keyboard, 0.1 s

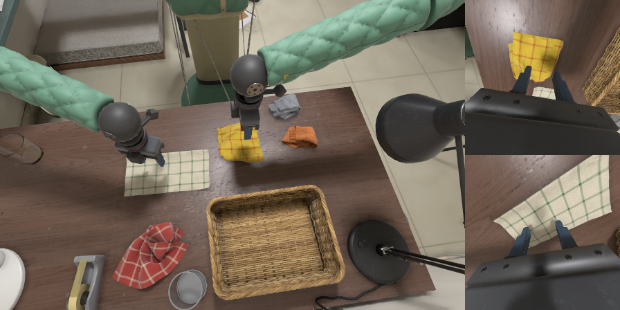R -253 659 267, 2 100 -5, 98 -3 -20, 51. L 34 612 350, 0 100 -6, 9 -6 -99, 43. Base. Camera 740, -1 92 40, 100 1 0

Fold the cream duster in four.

R> d8 f2 s2 i1 q3 L> d11 r1 s1 i1
